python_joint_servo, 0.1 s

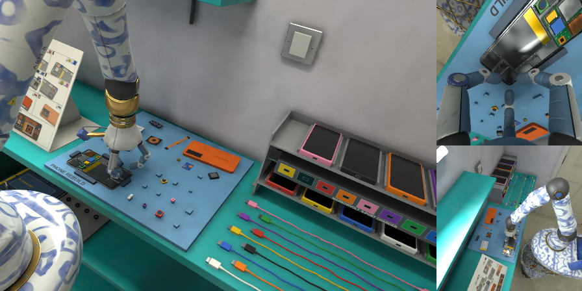R joints 18 27 27 127 -24 31 12, 416 41 834, 0 1 -100, 96 27 0, 29, tips 0 -23 132, 19 11 133, -19 11 132. Torso joints 504. Base. Camera -34 -390 1375, 76 30 -57, 47 -87 17
arm.servo_j([0.306, 0.479, 0.477, 2.218, -0.416, 0.533, 0.218])
arm.gripper.move(0.029)
arm.move_thumb(0.000, -0.023, 0.132)
arm.move_index(0.019, 0.011, 0.133)
arm.move_middle(-0.019, 0.011, 0.132)
torso.move(0.504)
base.move(0.000, 0.000, 0.000)

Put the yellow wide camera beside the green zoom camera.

arm.servo_j([0.453, 0.529, 0.498, 2.144, -0.459, 0.572, -0.044])
arm.move_index(0.020, 0.011, 0.132)
